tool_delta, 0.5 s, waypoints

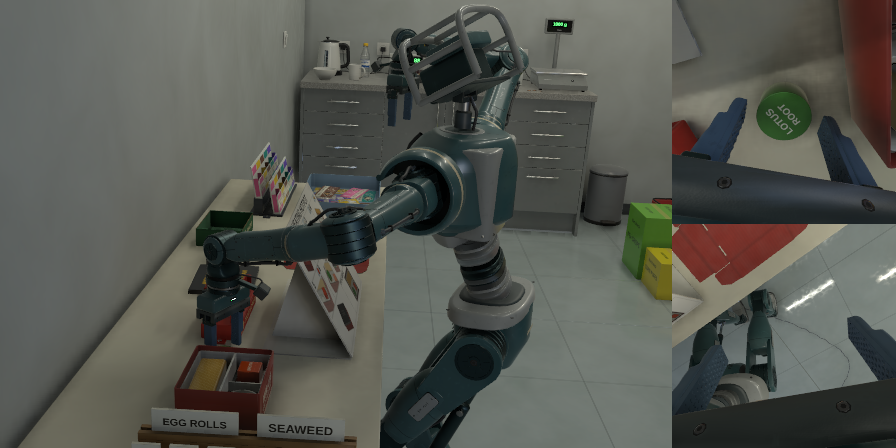R 187 380 2143, 0 100 0, 41 0 91, 110. L -198 730 1450, 0 100 -1, -54 0 -84, 66. Base. Camera 774, 1 31 95, 100 -4 0

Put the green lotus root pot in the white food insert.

R500500500 L499500512500499500495 B500500500
